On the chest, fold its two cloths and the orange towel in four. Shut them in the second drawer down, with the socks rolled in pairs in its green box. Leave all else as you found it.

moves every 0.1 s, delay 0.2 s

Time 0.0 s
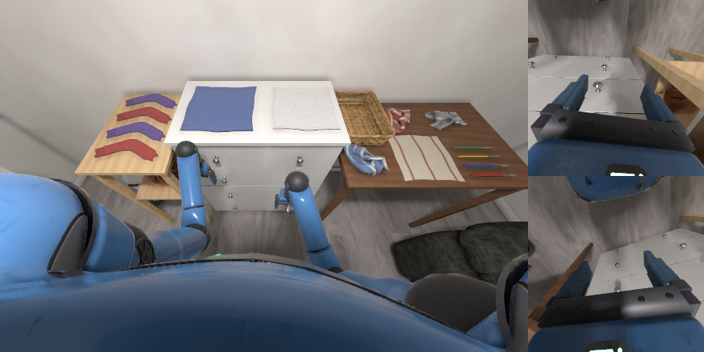C560 R528686319500600500401500514094e553652247 L428689354500600500401500515094e444649278 E509559

hold
R500497500 L500497500
R500492500e500492500 L500492500e500492500
R500484500e500483499 L500484500e500483500
R500478500e500479500 L500478500e500479500
R500474499e499479502 L500474499e500479501
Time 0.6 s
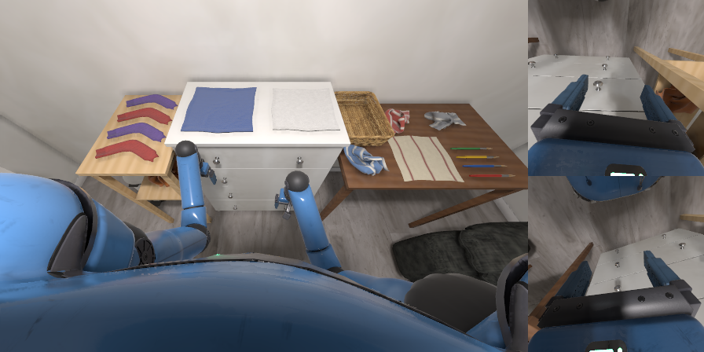C560 R528685319500600500401500514094e553653247 L428688354500600500401500515094e444650278 E509559

R500475500e500480501 L500475499e500480501
R500479500e500480500 L500479500e500480500
R500480500e500480500 L500480501e500480500
R500480500e500480500 L500480500e500480500
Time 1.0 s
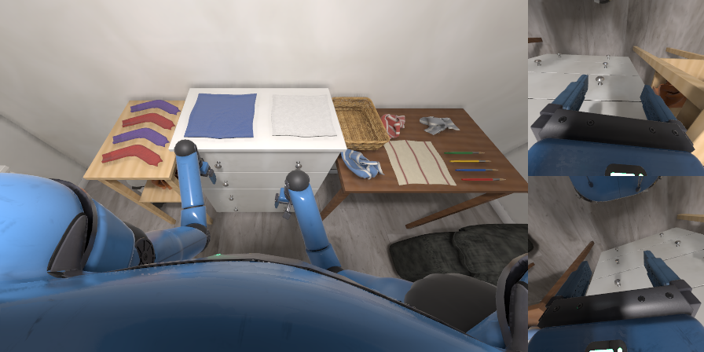C560 R528684319500600500401500514094e553652248 L428687354500600500401500515094e444649279 E509559

R500482500e500480500 L500482500e500480499
R500481500e500480499 L500481500e500480499
R500483499e500480499 L500483500e500480499
R500489500e501484498 L500489500e500484498
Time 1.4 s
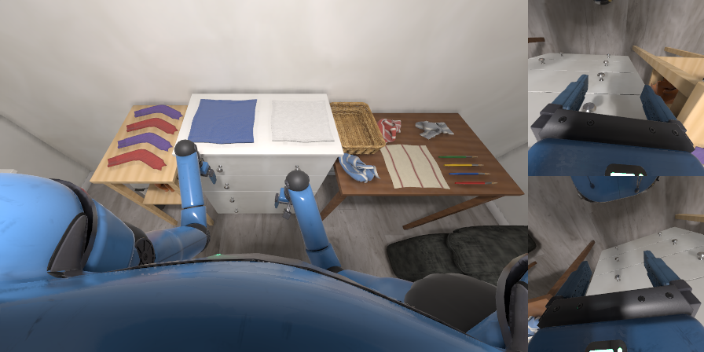C560 R528684319500600500401500514094e553652248 L428687354500600500401500515094e444649279 E509559

hold
hold
hold
R500499500 L500499500
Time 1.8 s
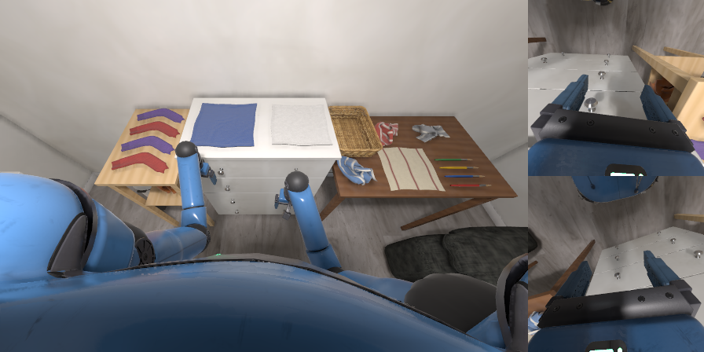C560 R528686319500600500401500514094e553652248 L428689354500600500401500515094e444649278 E509559

hold
R501497501501500500496 L503497500501500500496
R503492506503500500500 L509491501503500500500
R505486511506500499489 L516485502506500499489
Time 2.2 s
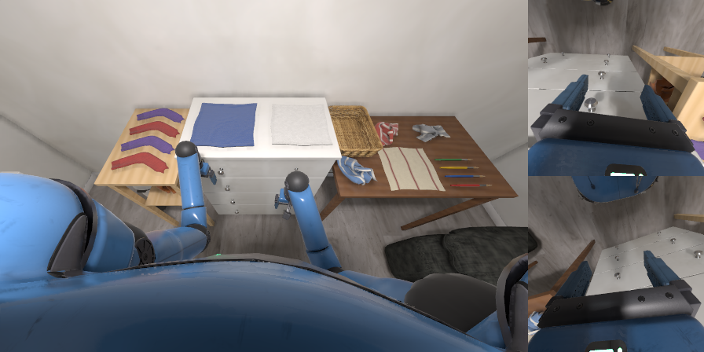C560 R528685319500600500401500514094e553652247 L429688354500600501401500515094e445649278 E509559

R507480517509500498500 L523478504509500498500
R508476520511500498492 L528474505510500498492
R509474521511500498500 L529473505511500498500
R509474521511500499493 L530473505511500498493
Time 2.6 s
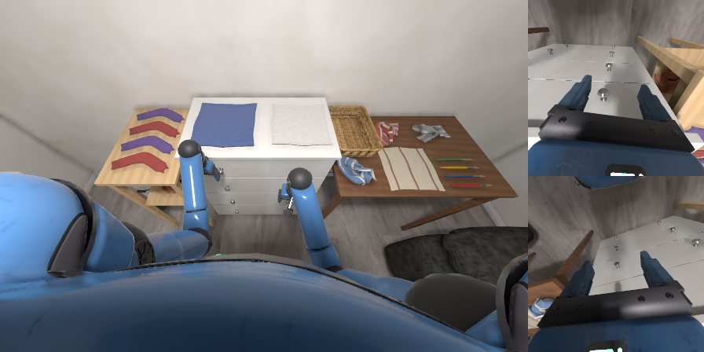C560 R530679325502599511401500514076e553652249 L437681356502599511401500514076e446650275 E509559

R509474522511500499500 L530472506511500498500
R509474522511500498493 L529471506511500498493
R509474521511500498500 L529472505511500498500
R508474521512500498492 L530473505511500498492
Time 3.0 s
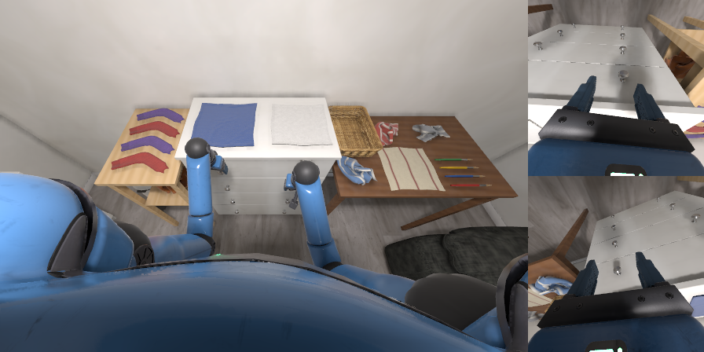C560 R534667335504596527401500514062e552651252 L450669358504596528401500514062e449651272 E509559

R509473521512500498500 L530472505511500498500
R509473521511501498493 L529471505511500498493
R509473522511501498500 L529471505511500498500
R507476520510500498496 L527474505510501498496
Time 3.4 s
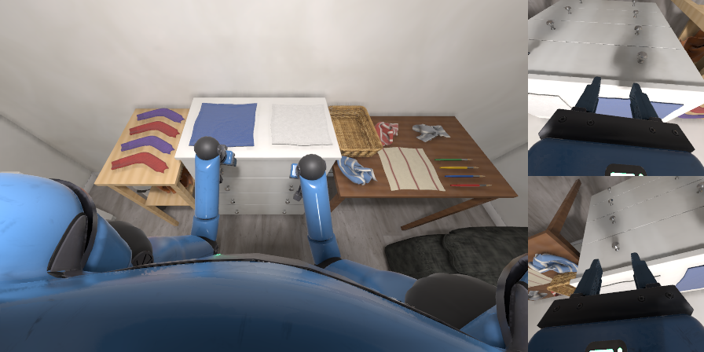C560 R538655344506590544401500514047e551650256 L463656361506590544401500514047e451651271 E509559

R506481515508500499500 L521480504508501499500
R504486510506500499500 L514486502505500499500
R502494504 L507493501503500499500
R500498501501500500500
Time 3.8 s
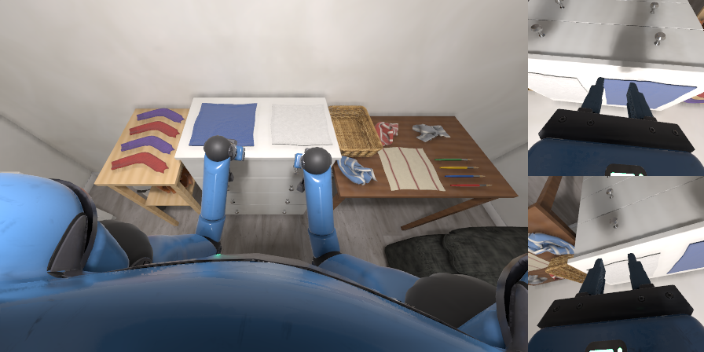C560 R541646352508583555401500515042e551649261 L474646362508583555401499515042e454650272 E509559

hold
hold
B501501500
B505503501
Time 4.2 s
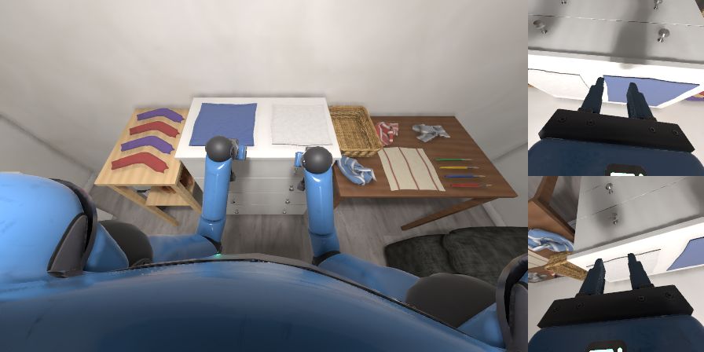C560 R541645353509582557401500515042e551649261 L475645363508582557401500515042e455650272 E509559

B511507503
B517511505
B522515507
B526518508
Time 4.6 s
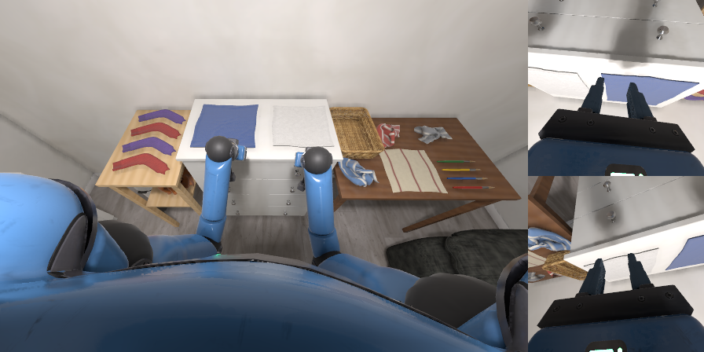C559 R541645353508582557401500515042e550649261 L474644363508582557401500515042e454651272 E509559

B530521509
B533522510
B535523511
B535523511
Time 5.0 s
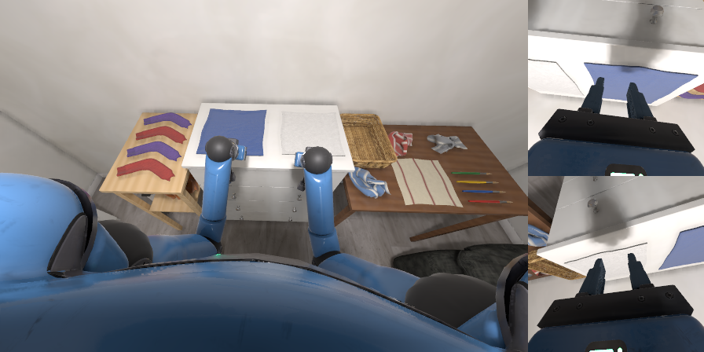C560 R541645353508582557401500515042e552649259 L475645363508582557401500515042e456650270 E509559

B534523510
B532522509
B529520509
B525516508
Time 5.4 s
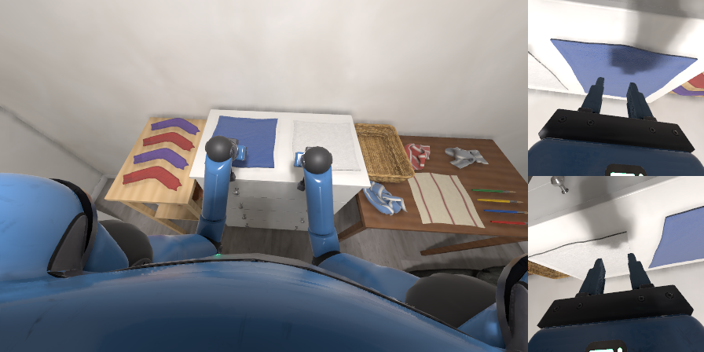C560 R541645353509582557401500515042e551649260 L475645362508582557401500515042e455650271 E509559

B520513506
B515510504
B509506503
hold
